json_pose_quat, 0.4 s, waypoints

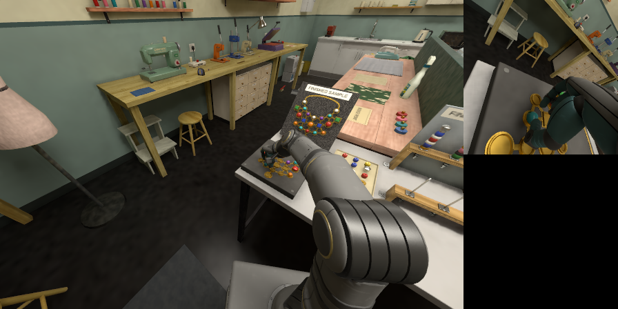R 524 89 49, 0 0 -100, 90 44 0, 13, tips 13 21 90, 14 56 91, 6 37 56. Base. Head 8 42. Camera 38 170 528, 73 10 -68, 14 -99 0
{"arm": {"position": [0.524, 0.089, 0.049], "rotation": [0.001, 0.528, 0.849, 0.001], "gripper": 0.013, "thumb": [0.013, 0.021, 0.090], "index": [0.014, 0.056, 0.091], "middle": [0.006, 0.037, 0.056]}, "base": [0.000, 0.000, 0.000], "head": [0.140, 0.731]}

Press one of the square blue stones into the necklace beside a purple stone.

{"arm": {"position": [0.488, 0.084, 0.090], "rotation": [0.001, 0.402, 0.916, 0.002], "thumb": [0.014, 0.022, 0.090], "index": [0.014, 0.058, 0.092], "middle": [0.006, 0.036, 0.062]}, "base": [0.000, 0.001, 0.000]}
